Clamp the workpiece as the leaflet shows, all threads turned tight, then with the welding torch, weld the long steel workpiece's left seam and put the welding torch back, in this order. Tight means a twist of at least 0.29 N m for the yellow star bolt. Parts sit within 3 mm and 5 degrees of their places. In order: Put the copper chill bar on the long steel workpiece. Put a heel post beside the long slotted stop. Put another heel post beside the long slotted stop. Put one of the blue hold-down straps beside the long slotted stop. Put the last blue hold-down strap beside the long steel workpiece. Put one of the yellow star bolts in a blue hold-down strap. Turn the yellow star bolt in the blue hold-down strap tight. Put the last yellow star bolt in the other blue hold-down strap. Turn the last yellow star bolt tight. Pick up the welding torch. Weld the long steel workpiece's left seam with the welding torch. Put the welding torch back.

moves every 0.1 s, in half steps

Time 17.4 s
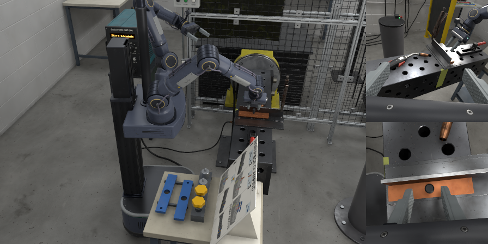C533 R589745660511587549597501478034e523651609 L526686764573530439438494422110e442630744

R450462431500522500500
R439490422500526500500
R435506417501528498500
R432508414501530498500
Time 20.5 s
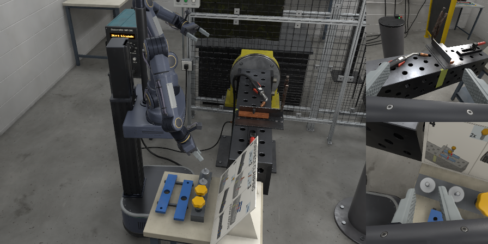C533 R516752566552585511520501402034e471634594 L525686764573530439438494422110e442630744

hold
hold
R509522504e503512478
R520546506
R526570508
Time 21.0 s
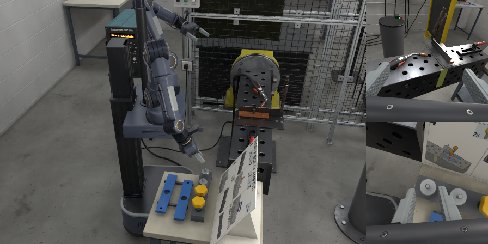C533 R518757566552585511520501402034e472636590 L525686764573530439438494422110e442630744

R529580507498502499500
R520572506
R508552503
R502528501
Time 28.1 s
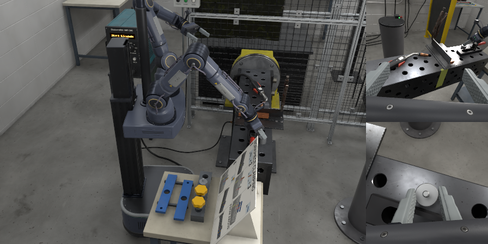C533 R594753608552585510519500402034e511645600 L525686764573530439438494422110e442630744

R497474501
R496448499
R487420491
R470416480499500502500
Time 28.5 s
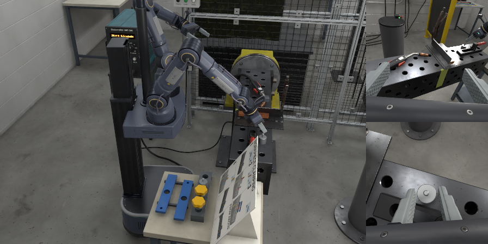C533 R592742607552585510519500402034e505641602 L526686764573530439438494422110e442630744

R444442461
R422480444
R410504433501502503500
R410514433
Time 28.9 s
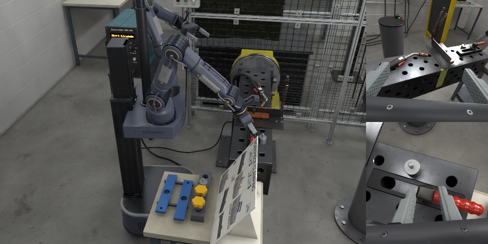C533 R579738597551585510519500402034e490636598 L525686764573530439438494422110e442630744

R410516436499500502500
R408518432498500503500
R411518434
R411518434501502503500
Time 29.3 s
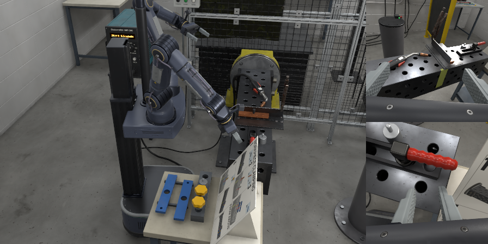C533 R558742582550586509518500402034e479634595 L525686764573530439438494422110e442630744

R409518435501502503500
R410516436
R409518435498500503500
R410518433
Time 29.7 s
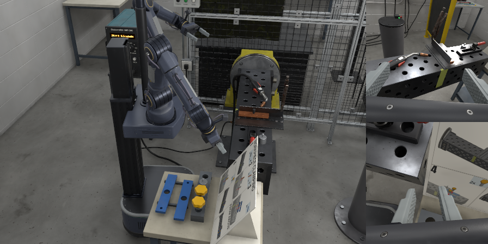C533 R539746569548587508517500402034e472634595 L525686764573530439438494422110e442630744

R411518434499500504500
R411516434
R415516437e487510480
R420516443499502502500
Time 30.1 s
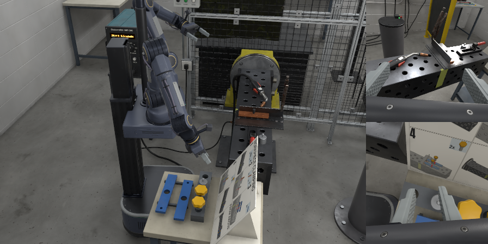C533 R523748557547588508517500402034e470635592 L525686764573530439438494422110e442630744

R433514453
R458508470499500502500
R478504483
hold
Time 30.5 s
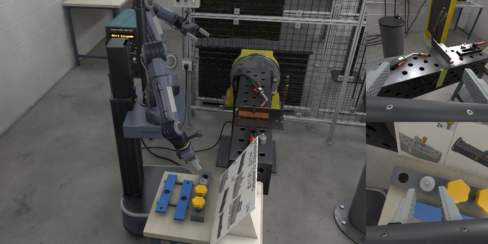C533 R513751549547588507517499401034e469637589 L525686764573530439438494422110e442630744

hold
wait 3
R501500503
hold
R502500501
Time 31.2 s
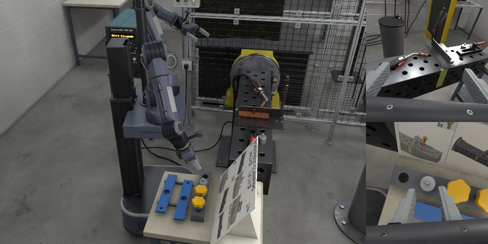C533 R513751549546588507517499401034e469637589 L525686764573530439438494422110e442630744

hold
hold
R505514503
R511532502
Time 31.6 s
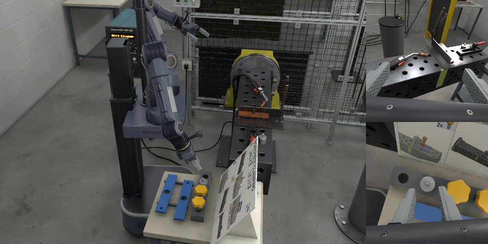C533 R513752549546588507517499401034e469637588 L525686764573530439438494422110e442630744

R518550505502500501500
R521560504
R521568504
R515564503
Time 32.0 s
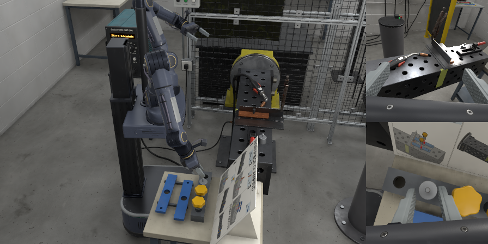C533 R517762550546589508517500401034e472644579 L525686764573530439438494422110e442630744

R508548503
R503534502
R500516500
hold
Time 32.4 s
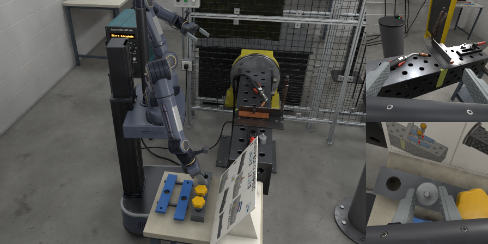C533 R519772550546589508517500401034e473649573 L525686763573530439438494422110e442630744

hold
R499498502500500500466
hold
hold
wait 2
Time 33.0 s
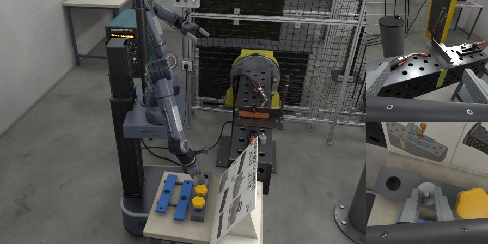C533 R519772550546589508517500401012e473649573 L525686764573530439438494422110e442630744

hold
hold
hold
R500482500
R500462500
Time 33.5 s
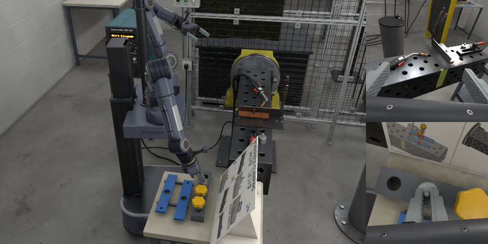C533 R519770550546589508517500401009e473649574 L525686763573530439438494422110e442630744

R501442503
R503432507
R516422523
R530416539
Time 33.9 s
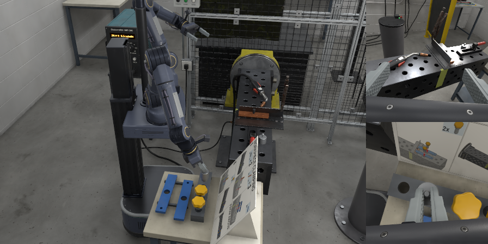C533 R521756553546589508517500401009e473640584 L525686763573530439438494422110e442630744

R543420555
R549430564
R555442572
R559456575
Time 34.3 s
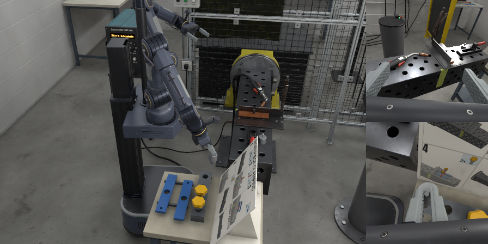C533 R531743566545589508517500401009e469632597 L525686764573530439438494422110e442630744

R564470581
R565482583
R566492585
R565496583
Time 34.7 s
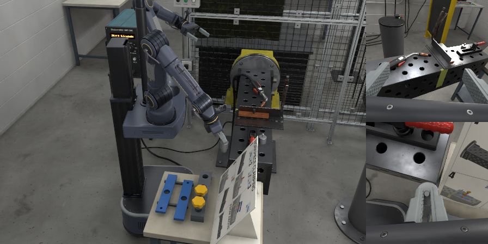C533 R544740581545589508517500401009e469631600 L525686764573530439438494422110e442630744

R568496586
R567496587
R566496585501502498500
R563498582
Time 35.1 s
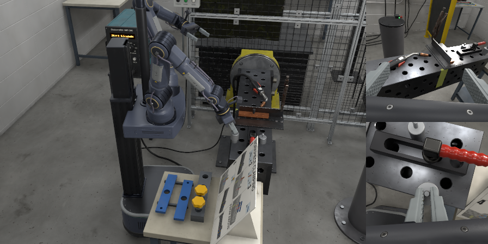C533 R558740599546589508517500401009e477632599 L525686764573530439438494422110e442630744

R561504578
R554512571e569504529
R537522549e561504531
R515528522e544508520
